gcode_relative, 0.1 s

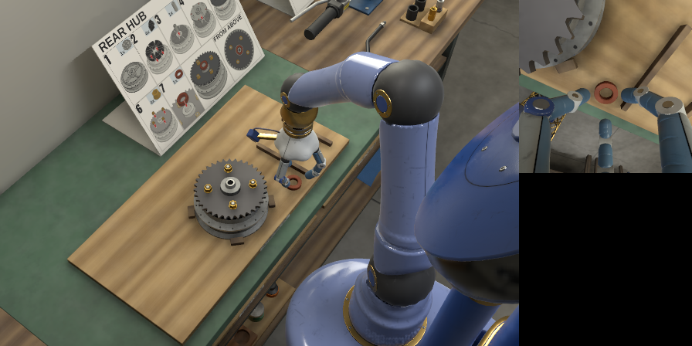R 390 -145 60, 0 0 -100, 5 -100 0, 46, tips 0 -31 147, 27 15 146, -27 15 146. Camera -63 538 1157, 37 -46 -80, -77 -63 0

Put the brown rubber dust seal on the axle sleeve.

G91 G1 X0.6 Y-0.1 Z-5.4 A0.0 B0.0 C0.0 S46.1
